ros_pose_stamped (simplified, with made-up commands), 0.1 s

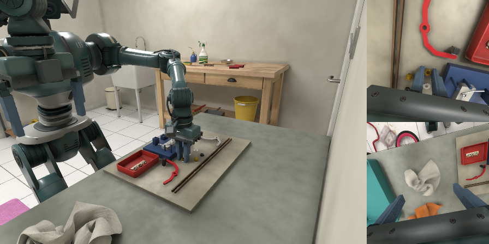R 476 -250 266, 0 0 -100, 0 100 0, 110. L 547 92 24, -1 0 -100, -100 1 1, 17. Base. Camera 922 -444 413, -53 77 -37, 83 56 -3
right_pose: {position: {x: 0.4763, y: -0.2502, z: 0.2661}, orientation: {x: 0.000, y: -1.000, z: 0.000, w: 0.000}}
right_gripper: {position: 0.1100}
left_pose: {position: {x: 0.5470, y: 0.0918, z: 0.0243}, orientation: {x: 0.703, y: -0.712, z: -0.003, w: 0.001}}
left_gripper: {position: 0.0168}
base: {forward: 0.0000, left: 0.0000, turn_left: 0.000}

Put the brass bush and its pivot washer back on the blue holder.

left_pose: {position: {x: 0.5470, y: 0.0917, z: 0.0277}, orientation: {x: 0.703, y: -0.711, z: -0.003, w: 0.001}}
left_gripper: {position: 0.0092}
base: {forward: -0.0002, left: 0.0001, turn_left: 0.000}
